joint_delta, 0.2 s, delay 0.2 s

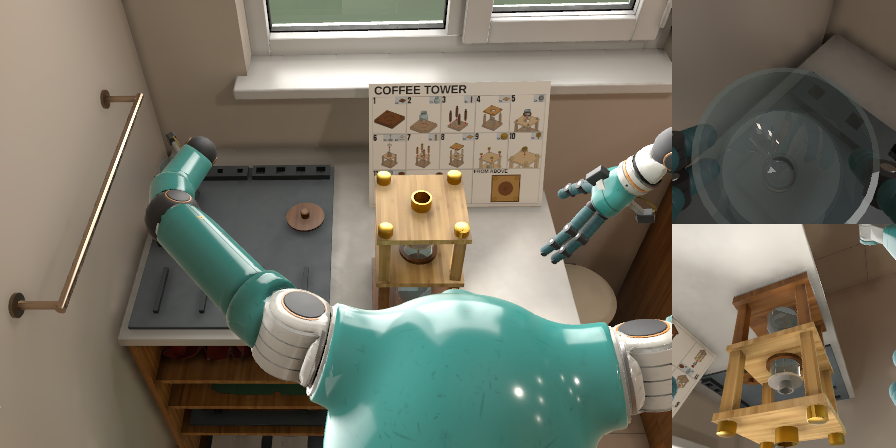R joints 61 86 -22 131 -61 76 79, 328 -171 1133, 14 53 -84, -97 24 0, 126, tips 0 -75 146, 12 74 147, -12 74 147. L joints 75 69 -90 52 -113 42 -24, 630 636 903, 47 47 -74, 71 -71 1, 79, tips 0 49 145, 12 -48 147, -12 -48 147. Torso joints 485. Base. Camera -471 95 1971, 67 10 -74, 11 -99 -4

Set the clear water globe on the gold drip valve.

R498501500500500499499500 L532595514645509502436486t500477497i500519499m500520498 B500500500
